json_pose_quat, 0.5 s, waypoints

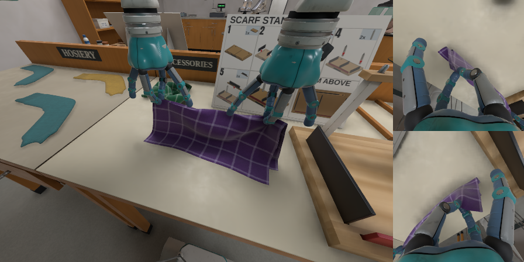R 408 -59 114, 0 -1 -100, -100 -2 0, 0, tips 0 0 123, 75 0 122, 0 8 123, -76 0 122. L 408 189 117, -1 0 -100, 100 0 -1, 0, tips 0 5 123, 75 0 122, 0 -6 122, -76 0 122. Base. Head 16 43. Camera 156 23 277, 70 20 -68, 28 -96 0
{"right": {"position": [0.408, -0.059, 0.114], "rotation": [0.006, 0.714, -0.701, 0.005], "gripper": 0.000, "thumb": [0.000, 0.000, 0.123], "index": [0.075, 0.000, 0.122], "middle": [0.000, 0.008, 0.123], "ring": [-0.076, 0.000, 0.122]}, "left": {"position": [0.408, 0.189, 0.117], "rotation": [0.002, -0.706, -0.708, 0.005], "gripper": 0.000, "thumb": [0.000, 0.005, 0.123], "index": [0.075, 0.000, 0.122], "middle": [0.000, -0.006, 0.122], "ring": [-0.076, 0.000, 0.122]}, "base": [0.000, 0.000, 0.000], "head": [0.279, 0.749]}

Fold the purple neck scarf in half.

{"right": {"position": [0.481, -0.058, 0.049], "rotation": [0.002, 0.709, -0.705, 0.007], "thumb": [0.000, 0.031, 0.093], "index": [0.076, 0.000, 0.122], "middle": [0.000, -0.032, 0.079]}, "left": {"position": [0.480, 0.189, 0.052], "rotation": [0.001, -0.709, -0.705, 0.003], "thumb": [0.000, -0.026, 0.095], "index": [0.076, 0.000, 0.122], "middle": [0.000, 0.033, 0.080]}, "head": [0.277, 0.747]}
